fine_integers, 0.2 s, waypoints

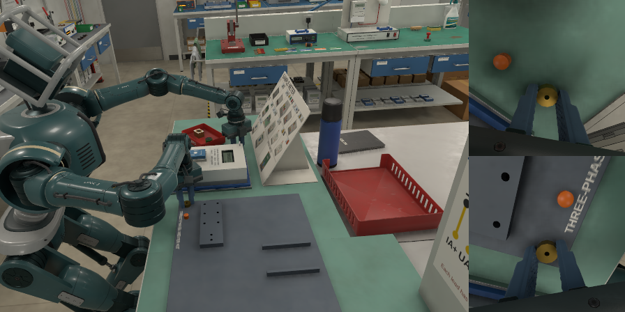R 398 -104 23, 0 0 -100, -91 -41 0, 23. L 621 198 15, 1 0 -100, 92 40 1, 23. Base. Camera 418 -1020 710, 13 85 -51, 98 -18 -5
39792,-10373,2265,-26329,17084,6,2330,62099,19846,1454,17174,26213,148,2331,0,0,0

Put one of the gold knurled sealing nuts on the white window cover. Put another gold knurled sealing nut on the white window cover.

39789,-10374,2865,-26309,17082,-21,0,62098,19847,1954,17169,26206,153,0,2,3,-1
